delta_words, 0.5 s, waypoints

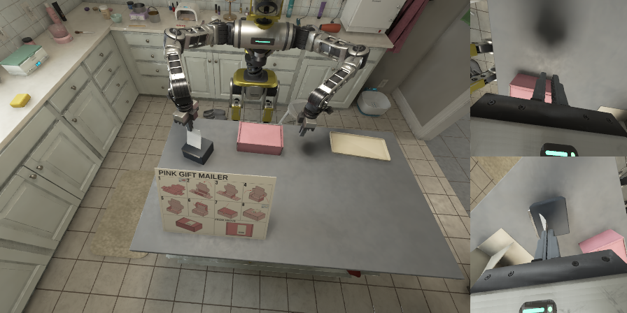R -182 659 591, 0 100 -1, 44 0 90, 0. L 344 718 628, 0 100 0, -9 0 -100, 12. Base. Camera 1715, 2 83 56, 100 -3 0

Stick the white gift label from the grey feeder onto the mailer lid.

R right 21 up 7 away 9 tipnear 1 cw 9 tipright 1 close 1 L right 0 tipaway 0 B500500500
